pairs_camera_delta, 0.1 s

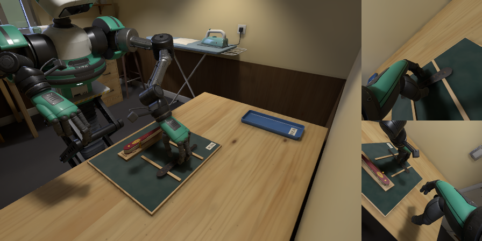R -301 42 577, 1 85 52, 92 20 -35, 73, tips 15 3 124, 24 90 126, 6 91 126, -10 41 65, -22 39 60. L -17 123 692, 2 85 53, -79 -31 53, 32, tips 15 -23 124, 24 -70 125, 6 -71 125, -10 -40 66, -21 -39 60. Base. Camera 508, -1 -85 -52

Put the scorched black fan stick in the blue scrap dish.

R: thumb thumb_x=+0 thumb_y=+0 thumb_z=+0 index index_x=+0 index_y=+0 index_z=+0 middle middle_x=+0 middle_y=+0 middle_z=+0 ring ring_x=+0 ring_y=+0 ring_z=+0 little little_x=+0 little_y=-1 little_z=+0 | L: position x=+0 y=+2 z=+1 rotation rx=+0.0 ry=+0.2 rz=+0.1 grip=+1 thumb thumb_x=+0 thumb_y=+0 thumb_z=+0 index index_x=+0 index_y=+1 index_z=+0 middle middle_x=+0 middle_y=+1 middle_z=+0 ring ring_x=+0 ring_y=+0 ring_z=+0 little little_x=+0 little_y=+0 little_z=+0 | base forward=+0 left=+0 turn_left=+0.0
